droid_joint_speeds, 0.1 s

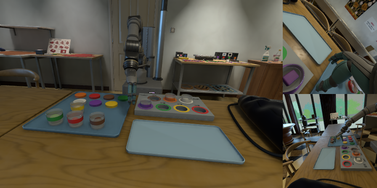R joints 13 21 17 100 -11 24 4, 573 31 87, 0 -1 -100, 100 8 0, 72, tips 13 -3 104, 20 81 105, 5 81 105. Torso joints 396. Base. Camera 1076 102 299, -93 -6 -36, -9 100 4

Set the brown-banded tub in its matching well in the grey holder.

[0.09, 0.57, -0.15, -0.88, 0.01, 0.30, -0.03, 0.10, 0.000, 0.000, 0.000, 0.000, 0.000, 0.000, 0.000, 0.000, 0.000, 0.000, 0.000, 0.000, 0.00]
